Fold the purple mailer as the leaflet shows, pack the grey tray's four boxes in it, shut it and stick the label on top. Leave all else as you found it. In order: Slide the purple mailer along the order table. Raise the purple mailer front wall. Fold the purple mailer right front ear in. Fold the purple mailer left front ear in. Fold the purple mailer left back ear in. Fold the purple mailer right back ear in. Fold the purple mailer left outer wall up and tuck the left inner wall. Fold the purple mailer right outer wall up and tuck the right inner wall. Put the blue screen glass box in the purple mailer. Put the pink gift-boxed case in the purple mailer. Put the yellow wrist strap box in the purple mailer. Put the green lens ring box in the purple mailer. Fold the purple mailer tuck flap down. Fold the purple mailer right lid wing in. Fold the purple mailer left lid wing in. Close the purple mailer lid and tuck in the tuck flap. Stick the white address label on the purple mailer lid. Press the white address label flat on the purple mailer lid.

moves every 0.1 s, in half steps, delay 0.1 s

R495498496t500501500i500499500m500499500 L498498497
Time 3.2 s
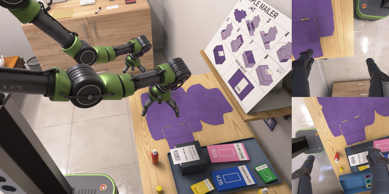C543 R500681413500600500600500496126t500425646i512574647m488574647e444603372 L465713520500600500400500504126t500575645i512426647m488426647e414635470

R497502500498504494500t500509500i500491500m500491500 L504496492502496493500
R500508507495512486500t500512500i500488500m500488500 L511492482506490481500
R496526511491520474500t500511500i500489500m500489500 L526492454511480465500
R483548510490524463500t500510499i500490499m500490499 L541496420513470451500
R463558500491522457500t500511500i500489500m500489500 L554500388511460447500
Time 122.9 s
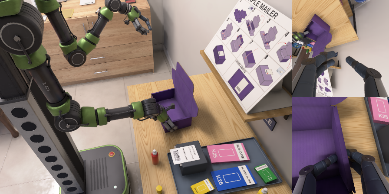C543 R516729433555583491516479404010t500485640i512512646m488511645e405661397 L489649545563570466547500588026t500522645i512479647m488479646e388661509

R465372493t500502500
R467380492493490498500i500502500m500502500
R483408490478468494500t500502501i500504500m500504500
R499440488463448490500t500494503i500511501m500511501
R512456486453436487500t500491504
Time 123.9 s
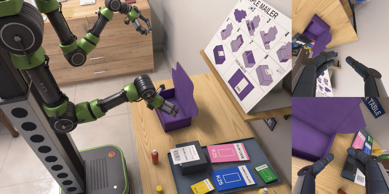C543 R514697428569572496559440446035t500474645i512526647m488526646e404661397 L489649545563570466547500588026t500522645i512479647m488479646e388661509

R520468480453432490500
R522468479451434491500t500495500i500504500m500505500
R522466479452432493500
R519466479451432494500t500496500i500503500m500503500
R520464480451432494500t500498500m500502500
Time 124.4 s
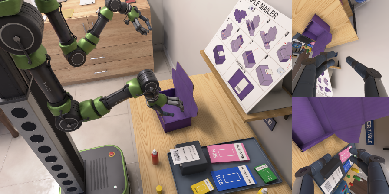C543 R519690424573567509567426505047t500467646i512531647m488532646e410661398 L489649545563570466547500588026t500522645i512479647m488479646e388661509

R520464480450434497500
R522462479450434497500
R522460479450432500500
R522460479450432502500
R521456482449434505500
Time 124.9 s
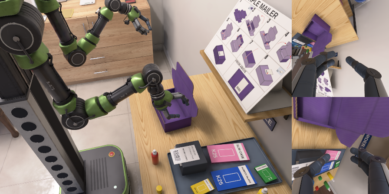C543 R524683420567571520548438562050t500466646i512533647m488533646e416660400 L489649545563570466547500588026t500522645i512479647m488479646e387661509

R520452483449434508500
R518448484449436512500
R518442487450438520500
R514438489447442526500
R511432492447444532500
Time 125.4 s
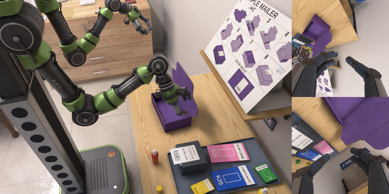C543 R528672416550584519512471595050t500466646i512533647m488533646e429657403 L489649545563570466547500588026t500522645i512479647m488479646e387661509

R508434494450450534500
R505444496459460532500
R502460496471474524500
hold
R498490497
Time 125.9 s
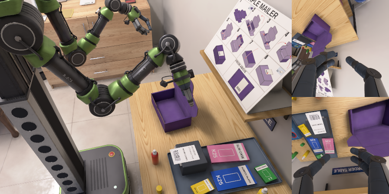C543 R530660415526597503485502599050t500466646i512533647m488533646e442652409 L489649545563570466547500588026t500522645i512479647m488479646e387661509

hold
hold
hold
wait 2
R498500497
hold
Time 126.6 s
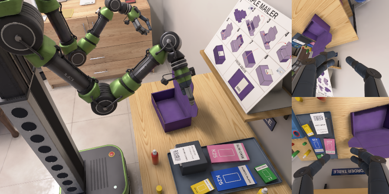C543 R530660414525597502484503599050t500466646i512533647m488533646e442652409 L489649545563570466547500588026t500522645i512479647m488479646e387661509

hold
R496498498
hold
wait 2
B505494499
B514482496
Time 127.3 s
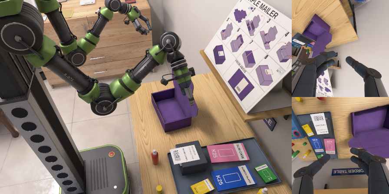C543 R529660414525597502484503599050t500466646i512533647m488533646e443652408 L489649545563570466547500588026t500522645i512479647m488479646e388661509

B524469493
B530461491
B531460490
B527465491
B519476494
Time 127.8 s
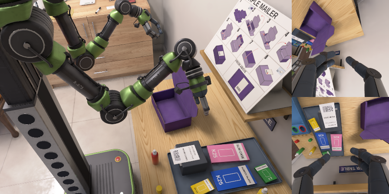C543 R546661394525597501487502599050t500466646i512533647m488533646e459652391 L510649526562570465550500587026t500522645i512479647m488479646e408661493

B508490498
hold
hold
hold
hold
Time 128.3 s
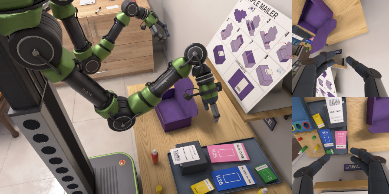C543 R547659392526597500487503599050t500466646i512533647m488533646e461652389 L511649524562569464550500587026t500522645i512479647m488479646e410661491

hold
hold
hold
hold
hold
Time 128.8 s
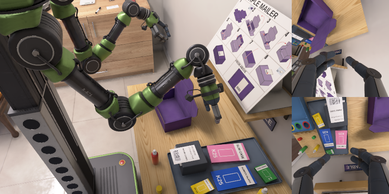C543 R549660390525597501487502599050t500466646i512533647m488533646e461652388 L514649522562570464550500587026t500522645i512479647m488479646e410661491

hold
hold
hold
R500502497 L500502497
R496510498e500510500 L496508498e500510500
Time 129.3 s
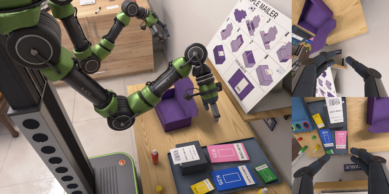C543 R549660391525597501487503599050t500466646i512533647m488533646e461652388 L513649523562570464550500587026t500522645i512479647m488479646e410661491

R494522499e500524500 L494522499e501524502
R496536501e503538500 L496536501e503540500
R497548500e503548500 L497548500e501548502
R500560500e499552498 L500560500e499552498
R499560498e497554500 L499560498e496552498
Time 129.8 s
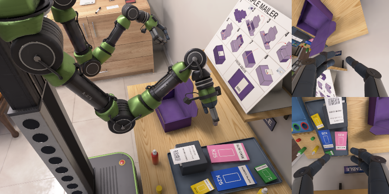C543 R548667391525597501487503599050t500466646i512533647m488533646e461660388 L513656523562570464550500587026t500522645i512479647m488479646e410668490

R499556498e500552500 L499556498e499552498
R497550500e500552500 L496550498e500552500
R497550500e503552500 L496550498e501552502
R497550500e503552500 L497552500e501552502
R499552498e502552499 L499552498e501552502
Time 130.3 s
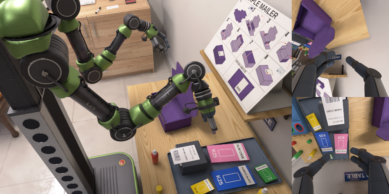C543 R548680391525597501487503599050t500466646i512533647m488533646e460671388 L513668523562570464550500587026t500522645i512479647m488479646e409680490

R499552498e502552499 L499552498e501552502
R499552498e502552499 L499552498e501552502
R497550500e503552500 L497550500e501552502
R497550500e500552500 L497552500e501552502
R497548500e503550500 L497548500e503552500
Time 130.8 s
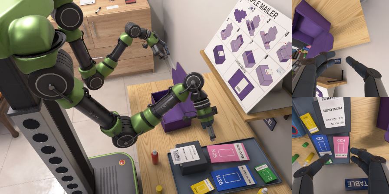C543 R549691391525597501487503599050t500466646i512533647m488533646e460683388 L513680523562570464550500587026t500522645i512479647m488479646e409691490

R499550498e502550499 L499550498e501552502
R499550498e503550500 L499548498e503550500
R499550498e503550500 L499548498e503550500
R497544500e504548502 L497544500e505550504
R497532500e507544502 L497532500e509548506
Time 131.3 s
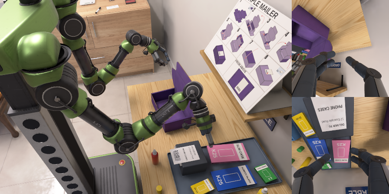C543 R549702391525597501487503599050t500466646i512533647m488533646e461694388 L513691523562570464550500587026t500522645i512479647m488479646e409703490

R497518500e507530502 L497520500e509532506
hold
hold
L499498498
hold
hold
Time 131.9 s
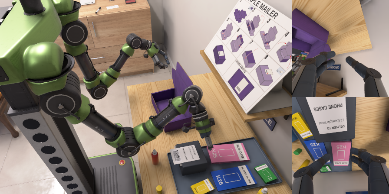C543 R548706391525597501487503599050t500466646i512533647m488533646e461698388 L513695523562570464550500587026t500522645i512479647m488479646e410707491

R502502496t500501500i500499500m500499500
R513508478500494500500t500503500i500498500m500498500
R528518454502490503500t500507499i500495499m500495499
R544532421505490514500t500502500i500498500m500498500
R556546394507492522500t500499500i500500501
R555566382505498526500i500501500
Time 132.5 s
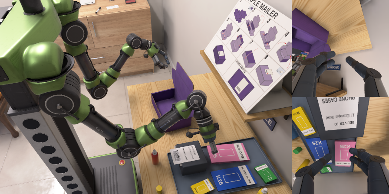C543 R554710382521598503482500598042t500470645i512530646m488530646e466696384 L513695523562570464550500587026t500522645i512479647m488479646e410707491

R545584390500502527500i500501500m500501500
R534586418495504526500
R525572447491504522500
R514544475
hold
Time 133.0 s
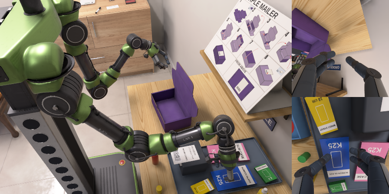C543 R563726363501600502484498599046t500468645i512531647m488531646e476690378 L513695523562570464550500587026t500522645i512479647m488479646e410707491

R499504498
hold
hold
R497502500
R499508498
